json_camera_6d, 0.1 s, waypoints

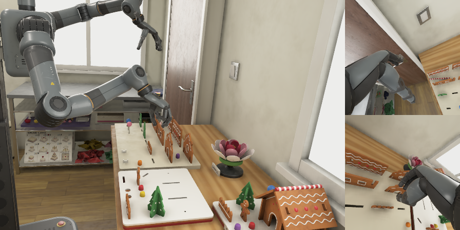R -55 34 1141, -6 96 27, 99 9 -11, 20, tips 16 28 123, 25 65 124, 6 65 124, -13 40 67. L -121 -351 1421, -8 95 29, -88 7 -47, 96, tips 17 13 122, 29 -106 123, 6 -107 125, -18 -107 121. Base. Camera 513, 8 -95 -29
{"right": {"position": [-0.055, 0.034, 1.141], "rotation": [0.132, -0.263, 0.956, 0.990, 0.093, -0.111], "gripper": 0.020, "thumb": [0.016, 0.028, 0.123], "index": [0.025, 0.065, 0.124], "middle": [0.006, 0.065, 0.124], "ring": [-0.013, 0.040, 0.067]}, "left": {"position": [-0.121, -0.351, 1.421], "rotation": [0.464, 0.291, -0.837, -0.882, 0.070, -0.465], "gripper": 0.096, "thumb": [0.017, 0.013, 0.122], "index": [0.029, -0.106, 0.123], "middle": [0.006, -0.107, 0.125], "ring": [-0.018, -0.107, 0.121]}, "base": [0.000, 0.000, 0.000]}

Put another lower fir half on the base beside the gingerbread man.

{"right": {"position": [-0.074, 0.016, 1.214], "rotation": [0.049, -0.282, 0.958, 0.997, 0.073, -0.030], "gripper": 0.020, "thumb": [0.016, 0.028, 0.123], "index": [0.025, 0.065, 0.124], "middle": [0.006, 0.066, 0.124], "ring": [-0.013, 0.040, 0.067]}, "left": {"position": [-0.121, -0.351, 1.420], "rotation": [0.464, 0.290, -0.837, -0.883, 0.070, -0.465], "gripper": 0.096, "thumb": [0.017, 0.013, 0.122], "index": [0.029, -0.106, 0.123], "middle": [0.006, -0.107, 0.125], "ring": [-0.018, -0.107, 0.121]}, "base": [0.000, 0.000, 0.001]}
